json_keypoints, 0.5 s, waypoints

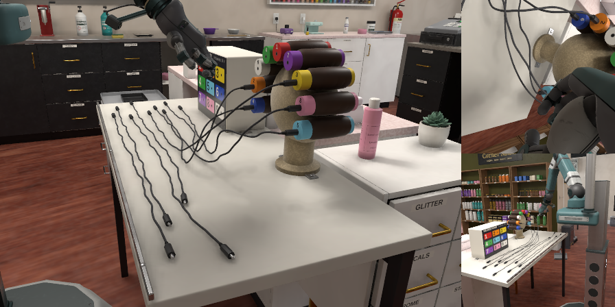R 463 -359 254, 9 -83 -55, 78 40 -48, 13, tips 18 27 106, 17 67 108, 6 43 74. Camera 254 -1036 370, 34 87 -36, 93 -36 2
{"arm": {"points": [451.9, -259.1, 319.8, 449.6, -365.5, 262.0, 475.8, -352.2, 246.1], "thumb": [17.6, 26.8, 106.4], "index": [17.5, 67.0, 107.7], "middle": [6.0, 43.4, 74.4]}}

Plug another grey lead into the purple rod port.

{"arm": {"points": [422.7, -284.4, 279.7, 398.5, -367.5, 194.9, 431.7, -365.6, 190.2], "thumb": [17.6, 26.6, 106.4], "index": [17.5, 67.1, 107.6], "middle": [5.7, 43.3, 73.9]}}
